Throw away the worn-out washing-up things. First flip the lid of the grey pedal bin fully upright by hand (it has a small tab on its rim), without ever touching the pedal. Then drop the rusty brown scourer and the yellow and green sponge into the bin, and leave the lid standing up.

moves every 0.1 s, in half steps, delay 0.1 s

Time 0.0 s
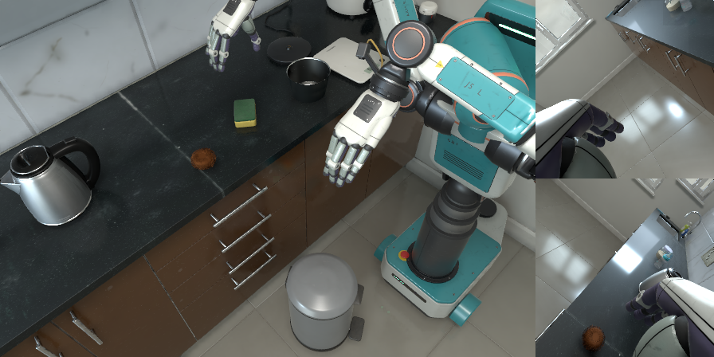C550 R471648468500600500424500435093t515490622i521603619m504605623r487605619l472601598e560618518 L527648382500600500576500565093t515510622i521397619m504395623r487394619l472398598e610628352

hold
Lt507496501i500497499m500499500
Lt534477501i501491496m500490498r500496499
Lt556447489i503477487m500481494r498486493l497496497
Lt550422469i505471479m500466482r497476485l494491493
Lt514414455i504475478m500470481r496471477l491485487
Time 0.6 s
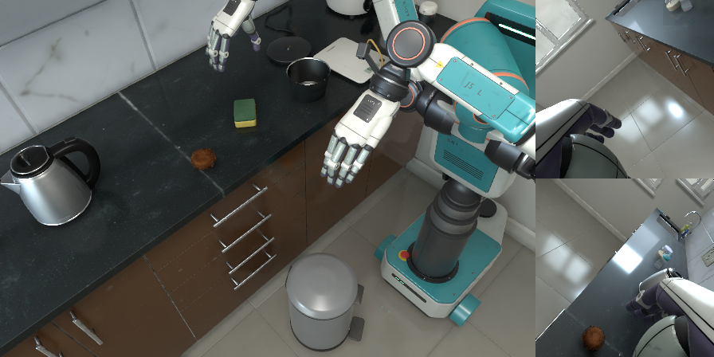C550 R471648468500600500424500435093t515490622i521603619m504605623r487605619l472601598e560618518 L527648382500600500576500565080t563475619i523380611m504380619r486385615l470396597e610628352

Lt485435462r497479481l492486485
Lt479467481i501497497m501490490r498494494l495494494
Lt486489495i500504504m501494494r499499499l498498497
Lt496498500i499516512m500505504r500504504l500501501
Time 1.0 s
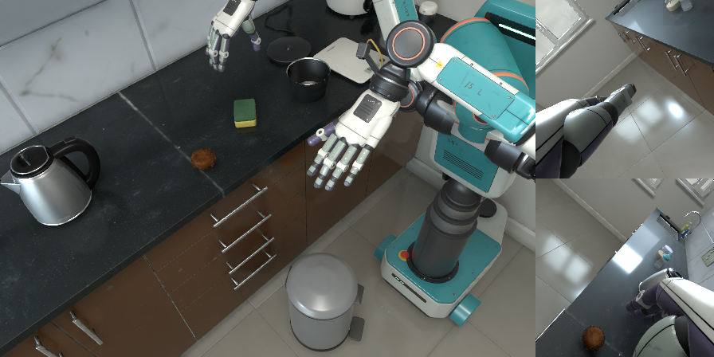C550 R471648468500600500424500435093t515490622i521603619m504605623r487605619l472601598e560618518 L527648382500600500576500565026t561399575i526362595m504354600r483362597l461382584e610628352

Lt502503502i498533515m500526516r501516511l501507506
Lt504505504i498541510m500541517r503535515l503522513
Li498530504m500538509r503540511l505533511
Lt504503501m500526503r502533502l504530506
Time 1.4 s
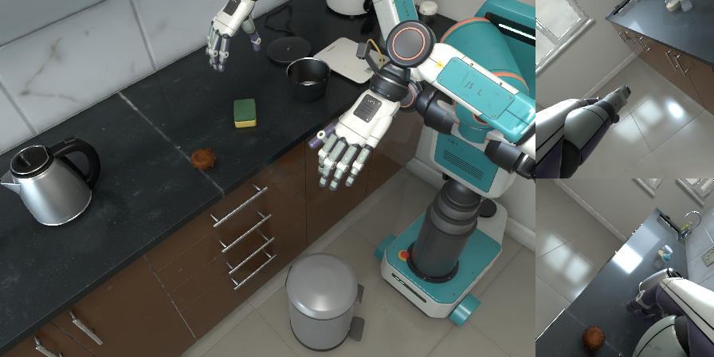C550 R471648468500600500424500435093t515490622i521603619m504605623r487605619l472601598e560618518 L527648382500600500576500565000t562401578i524400611m505385616r485387611l463397595e610628352

Li499507499m500513501
Lt502502501i500504499m500509499r500508498
Ll501504499
L504514502502496500500t500501501m500503499l501503499
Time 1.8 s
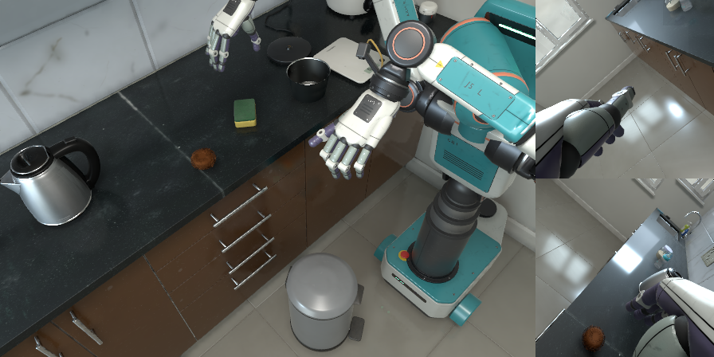C550 R471648468500600500424500435093t515490622i521603619m504605623r487605619l472601598e560618518 L527648382500600500576500565000t565404579i523411610m505405616r486412611l466420597e610628352

L506538503506490501500
R502498500 L511566505510482501500
L515588509516476500500
L517602508518472500500e497528472
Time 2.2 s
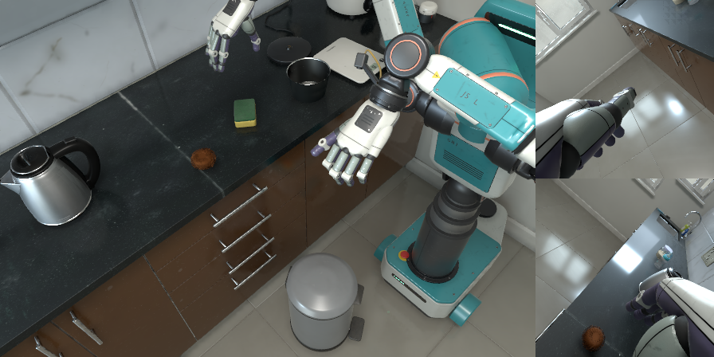C550 R471648468500600500424500435093t515490622i521603619m504605623r487605619l472601598e560618518 L529659383499600506569496573000t564404580i523411610m505407616r486413611l467423596e609632347

L517606508518470500500e498528474
L517606510518470500500e494532474
L517606510518472500500e490536475
R500500500 L517608510518472500500e486538477
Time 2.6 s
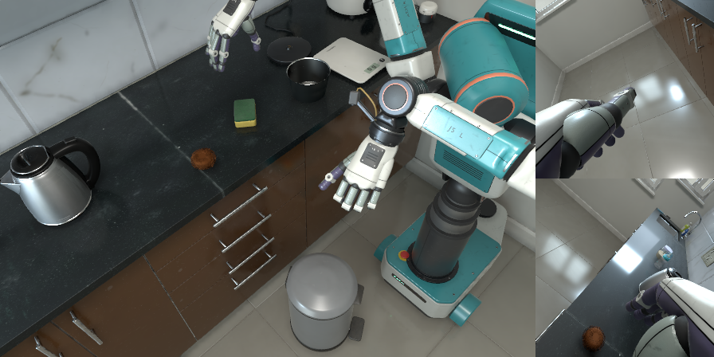C550 R471648468500600500424500435093t515490622i521603619m504605623r487605619l472601598e560619518 L532680385496598518553487584000t564404580i523411610m505407616r486413611l467423596e609637343

L519608510518470500500
L519606510518470500500
L517606510518472500500
L517608510516472500500e482546484
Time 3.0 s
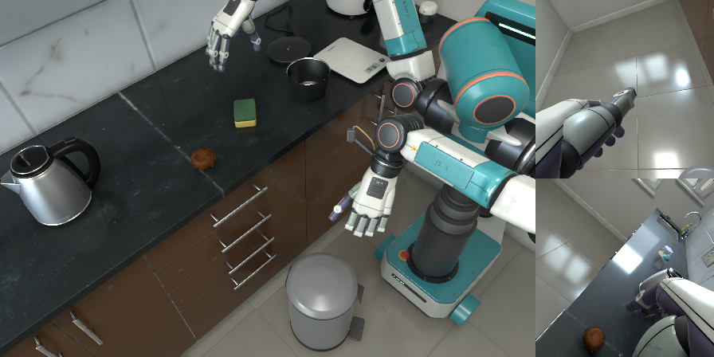C550 R471648467500600500424500435093t515490622i521603619m504605623r487605619l472601598e560618518 L535704388490595530533475591000t564404580i523411610m505407616r486413611l467423596e606647338

L517606512516470500500
L517606512518470500500
L519608510518472500500
L519608510518472502500e485564487
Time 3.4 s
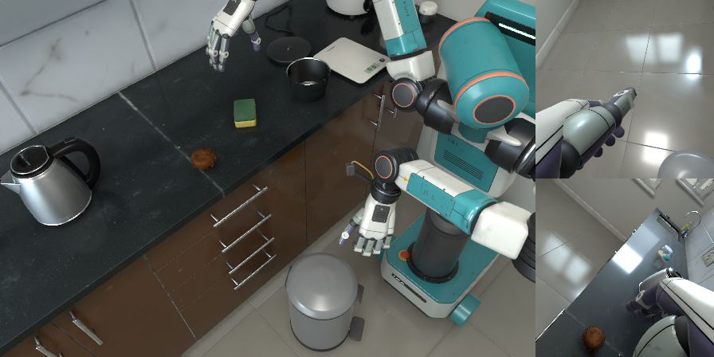C550 R471648468500600500424500435093t515490622i521603619m504605623r487605619l472601598e560618518 L539731391481590540511461592000t564404580i523411610m505407616r486413611l467423596e600663333

L519606510516470502500
R500498500 L517592508514474501500
L513572507512480501500e497574488
L511560507510484501500e510622481
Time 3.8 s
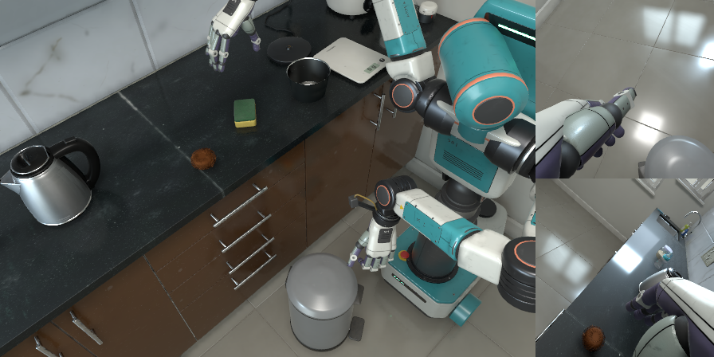C550 R471648468500600500424500435093t515490622i521603619m504605623r487605619l472601598e560618518 L542752394471584546493451587000t564404580i523411610m505407616r486413611l467423596e598678330

R502500502 L511560507510484501500e524662482
L515570507512480501500e540680496
L515578507512478501500e551676513
R500498498 L515590509514474501500e561662526
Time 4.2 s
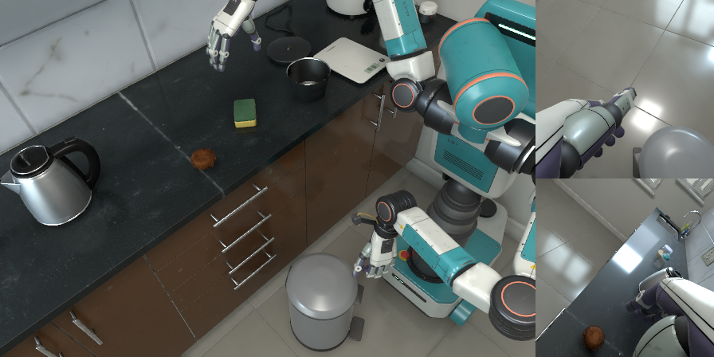C550 R471648468500600500424500435093t515490622i521603619m504605623r487605619l472601598e560618518 L545767396465580549482443580000t564404580i523411610m505407616r486413611l467423596e606715329

R500500498 L517602508516472502500e574648537
L519608510516470502500e581632545
L519610510518470502500e581614553
L519608512518470502500e582598557
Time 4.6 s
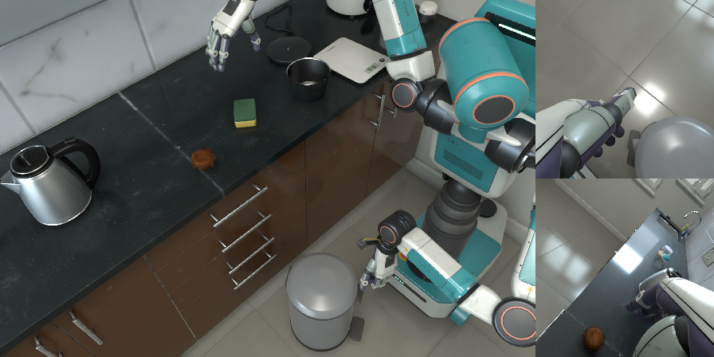C550 R471648468500600500424500435093t515490622i521603619m504605623r487605619l472601598e560618518 L548789398454574550466434567000t564404580i523411610m505407616r486413611l467423596e623744339

L519608514516470502500e578586565
L518608516516470502500e577580575
L518606516518472502500e576572585
L515596513516474502500e568560586
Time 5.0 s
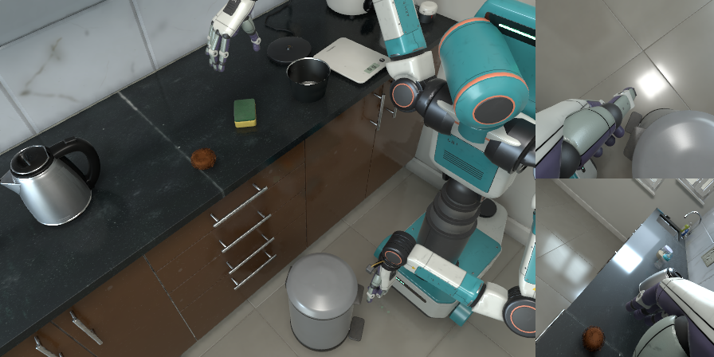C550 R471648468500600500424500435093t515490622i521603619m504605623r487605619l472601598e560618518 L552813401443567547454426549000t564404580i523411610m505407616r486413611l467423596e640762355

L513576509512478503500e553544577
L509550507508486501500e534528559
L502520504
R500500500 L498504502500498500500
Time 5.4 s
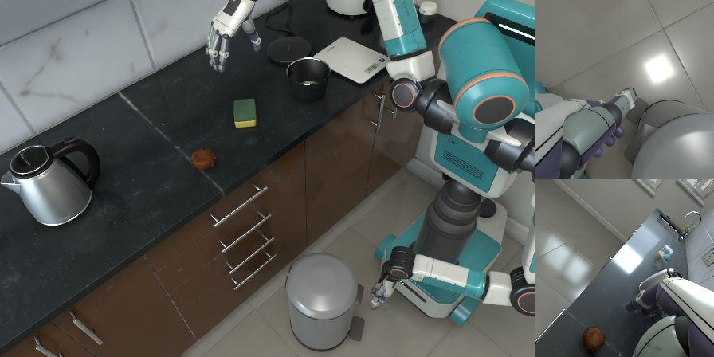C550 R471648468500600500424500435093t515490622i521603619m504605623r487605619l472601598e560618518 L554828402436562545448422535000t564404580i523411610m505407616r486413611l467423596e648768367

R500500500
hold
hold
hold
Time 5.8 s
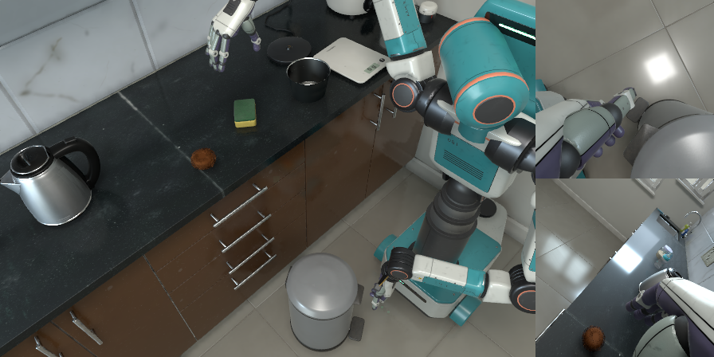C550 R471648468500600500424500435093t515490622i521603619m504605623r487605619l472601598e560618518 L554828402436563544448422535000t564404580i523411610m505407616r486413611l467423596e648768367

L500496500
hold
hold
hold
L498522500e504508518
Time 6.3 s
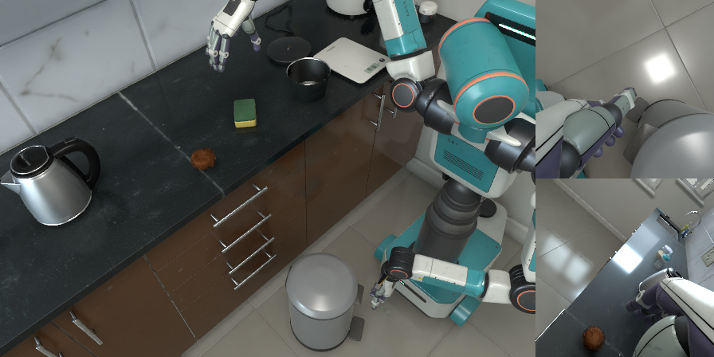C550 R471648468500600500424500435093t515490622i521603619m504605623r487605619l472601598e560618518 L554827402436563544448422535000t564404580i523411610m505407616r486413611l467423596e648768367

L498548498500502502500e506514538
L498572500500504500500e505520558
L496586500500504500500e496520569
L487582507500504500500e479514554
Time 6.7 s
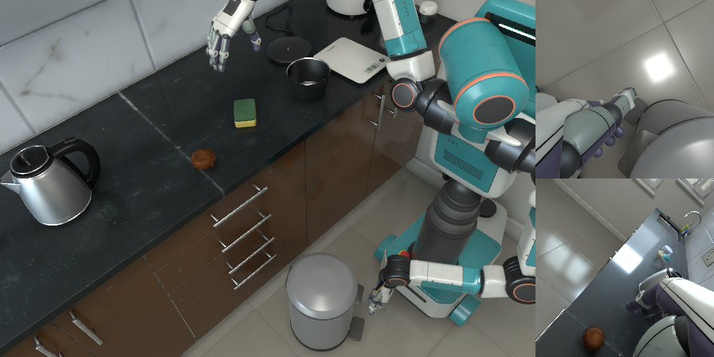C550 R471648468500600500424500435093t515490622i521603619m504605623r487605619l472601598e560618518 L553840402437562546449422536000t564404580i523411610m505407616r486413611l467423596e648771375

L475564510e461506532
L467534511
L465506511
L471482511
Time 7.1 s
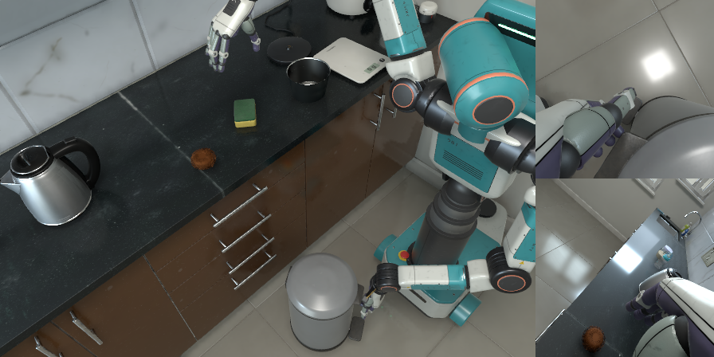C550 R471649467500600500424500435093t515490622i521603619m504605623r487605619l472601598e560618518 L546851404437562547450422537000t564404580i523411610m505407616r486413611l467423596e639773384

L485466509500500502500
R502498502 L492450503503500506500
L494438499505500508500
L490420499509498511500e522498480
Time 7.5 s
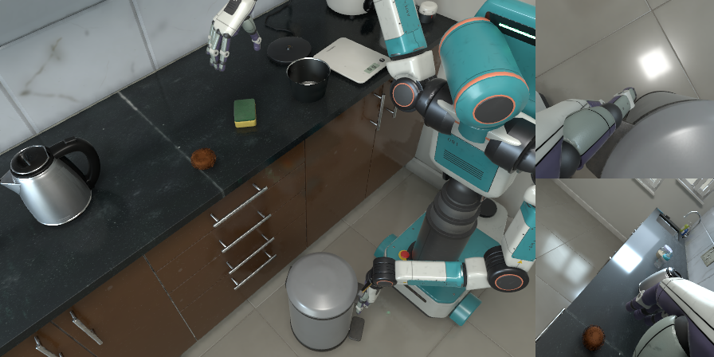C550 R471648468500600500424500435093t515490622i521603619m504605623r487605619l472601598e560618518 L544841406435559548453419536000t564404580i523411610m505407616r486413611l467423596e641773383

R500498498 L484406501511498515500e520496476
L476402504511500515500e510496483
L469404509512500517500i500502500e499498490
R502500504 L461406514512500519500e489498495
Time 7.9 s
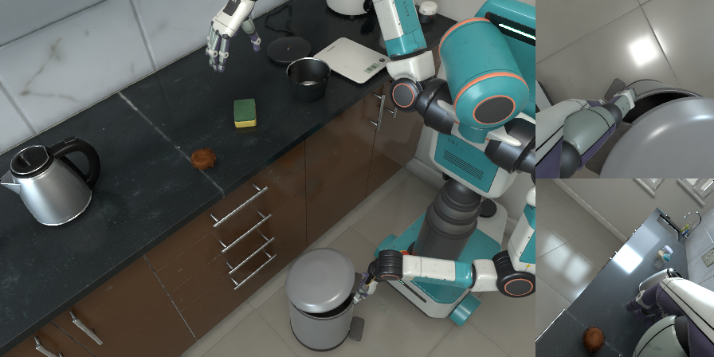C550 R471648467500600500424500435093t515490622i521603619m504605623r487605619l472601598e560618518 L539820407429548552461412528000t564404580i523409610m505407616r486413611l467423596e644772379

L453408516514500519500i500503500e477498494
L445412517514500519500i500503500e467494489
L440418520514500519500i500503500e459494494
L434422522514500519500e454496506
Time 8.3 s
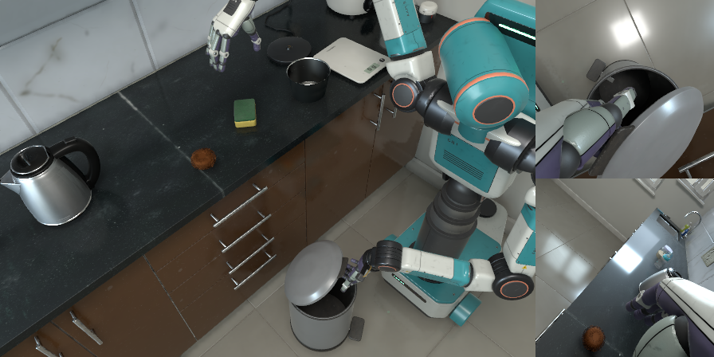C550 R471648468500600500424500435093t515490622i521603619m504605623r487605619l472601598e560618518 L528800410423533555473405519000t564404580i523412609m505407616r486413611l467423596e637771378

L430428525514500519500e449496515
R500498500 L424438525514498519500e445494517
R500498500 L420446526512498519500
L414456528512500521500i501501500
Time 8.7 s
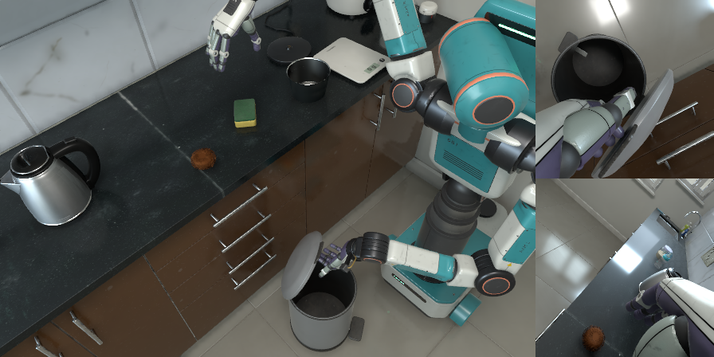C550 R471648468500600500424500435093t515490622i521603619m504605623r487605619l472601598e560619518 L511786416419516557487401509000t564404580i523412609m505407616r486413611l467423596e625770381

L412464530512500519500e437480512
L424476527511498515500e441474487
L436486520509498513500e449472475
L451494515507498511500i499499500e460474476
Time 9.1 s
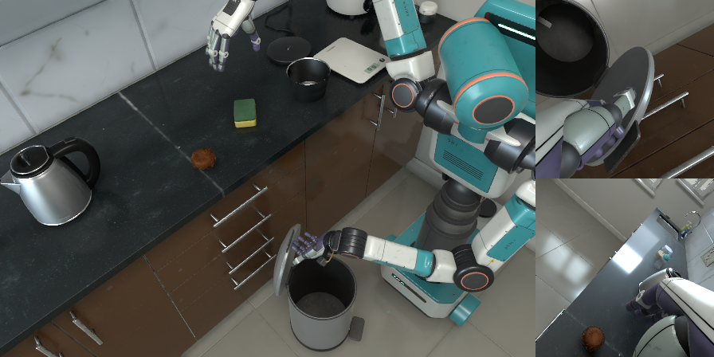C550 R471648467500600500424500435093t515490622i521603619m504605623r487605619l472601598e560618518 L493780421418501557499400500000t564404580i524413609m505407616r486413611l467423596e612765381

L465496511505500508500e468478481
L482500506e483488490
L494502503e494496497
Le500500498
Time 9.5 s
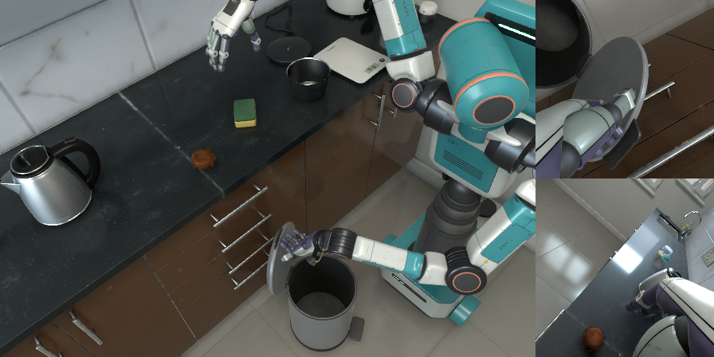C550 R471648468500600500424500435093t515490622i521603619m504605623r487605619l472601598e560618518 L488779423418497557503400498000t564404580i523412609m505407616r486413611l467423596e608762378

hold
hold
hold
L502500498
L504500496
